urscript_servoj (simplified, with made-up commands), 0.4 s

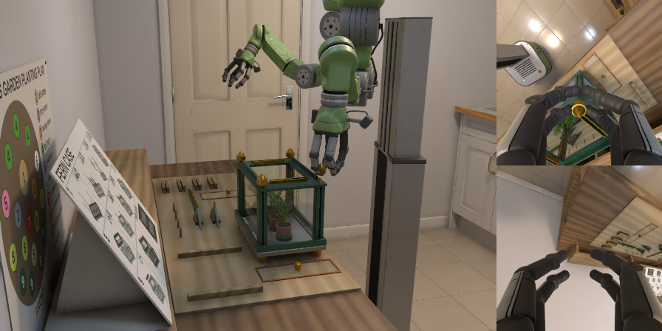R joints 41 -14 83 60 162 149 -29, 499 -349 329, 49 41 -77, -64 77 0, 32, tips 18 -24 146, 18 25 147, -18 24 147, -18 -24 147. L joints 74 -5 83 37 71 -157 -124, 218 623 233, 4 -2 -100, 50 87 0, 0, tips 18 11 142, 18 -5 140, -18 -17 145, -18 17 146. Torso joints 846. Base. Camera 374 1716 550, 3 -96 -27, -100 -3 -1
right: servoj([0.7164, -0.2505, 1.4428, 1.0499, 2.8337, 2.6074, -0.5037])
right: rq_move(189)
right: set_thumb([0.018, -0.024, 0.146])
right: set_index([0.018, 0.025, 0.147])
right: set_middle([-0.018, 0.024, 0.147])
right: set_ring([-0.018, -0.024, 0.147])
left: servoj([1.2850, -0.0808, 1.4440, 0.6537, 1.2394, -2.7438, -2.1679])
left: rq_move(255)
left: set_thumb([0.018, 0.011, 0.142])
left: set_index([0.018, -0.005, 0.140])
left: set_middle([-0.018, -0.017, 0.145])
left: set_ring([-0.018, 0.017, 0.146])
set_torso([0.846])
set_base([0.000, 0.000, 0.0000])

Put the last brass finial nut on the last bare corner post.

right: set_ring([-0.018, -0.025, 0.147])
left: rq_move(223)
left: set_thumb([0.018, 0.020, 0.145])
left: set_index([0.018, -0.017, 0.145])
left: set_middle([-0.018, -0.013, 0.144])
left: set_ring([-0.018, 0.013, 0.145])
set_base([0.000, 0.000, 0.0001])
